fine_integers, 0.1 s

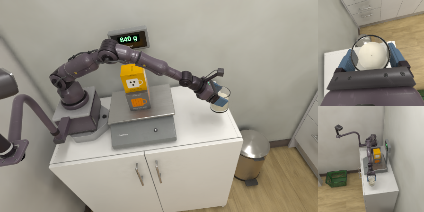R 656 -130 178, 79 -4 -62, -5 -100 0, 79. Camera 407 -750 758, -2 73 -68, 99 -10 -13
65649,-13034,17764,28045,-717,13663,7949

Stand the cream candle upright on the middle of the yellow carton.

65210,-11986,19689,28123,-460,13698,6914
